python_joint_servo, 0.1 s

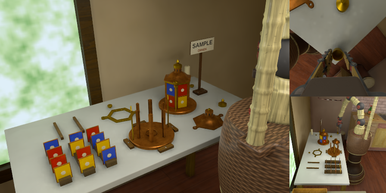R joints 47 15 40 109 0 15 -91, 322 -311 829, 0 -1 -100, 70 -72 1, 41. Torso joints 253. Base. Camera -402 743 1444, 78 -45 -43, -52 -86 -5
arm.servo_j([0.819, 0.267, 0.692, 1.902, 0.000, 0.269, -1.591])
arm.gripper.move(0.041)
torso.move(0.253)
base.move(0.000, 0.000, 0.000)

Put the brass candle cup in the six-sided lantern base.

arm.servo_j([0.754, 0.183, 0.676, 1.972, -0.002, 0.304, -1.533])
arm.gripper.move(0.038)
